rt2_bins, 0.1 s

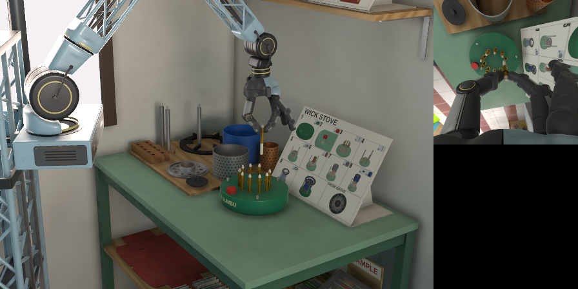R 692 247 1052, 6 2 -100, 97 24 6, 5, tips 0 -15 175, 30 95 176, 0 13 177, -30 95 176. Base. Camera 386 -1726 1717, 7 94 -34, 100 -8 1

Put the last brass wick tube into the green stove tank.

0 131 125 117 128 127 130 255 128 128 128 128 128 128 128 128 128 128 128 128 128 128 128
